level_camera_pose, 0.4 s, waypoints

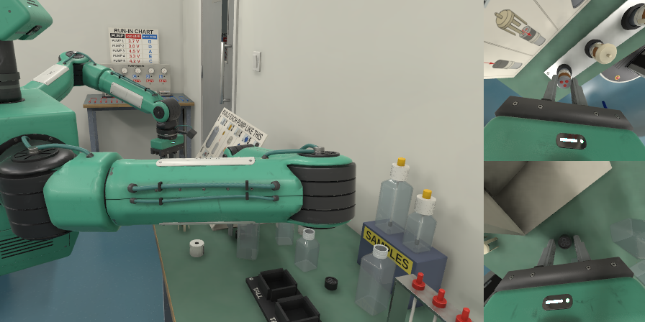R 11 478 860, 1 99 13, 99 0 -11, 38. L -231 427 1155, 1 100 0, -53 0 -85, 27. Base. Camera 1280, 1 31 95, 100 -3 0
R503619465501599513599500489038 L442607539501600500447500415027 B500500500

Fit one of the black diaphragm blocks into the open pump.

R503619465502599513599500489024 L442607539500600499447500415023
